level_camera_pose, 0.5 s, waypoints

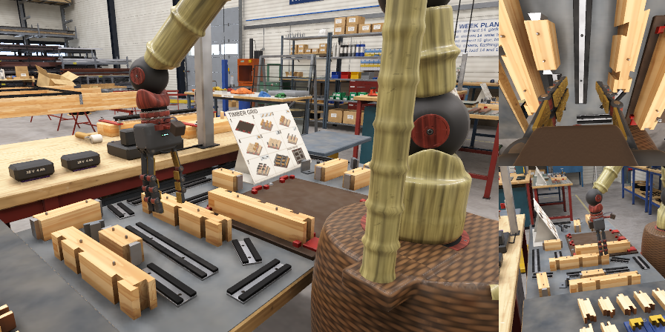R -189 296 764, 10 99 -6, 66 -2 76, 57. Base. Camera 436, 0 27 96, 100 0 0
R453574441510599494566498576057 B500500500

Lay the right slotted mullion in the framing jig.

R420580415501600500565499576057
